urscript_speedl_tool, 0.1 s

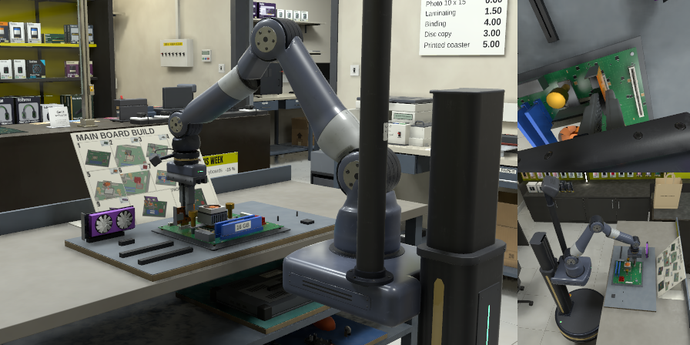R -186 385 1655, 0 100 0, -70 0 71, 9. Base. Camera 469, 0 17 99, 100 0 0

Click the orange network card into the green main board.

speedl(in_tool([0.001, 0.002, 0.020, 0.00, 0.00, 0.00]), a=5)
rq_move(240)
set_base([0.000, 0.000, 0.00])
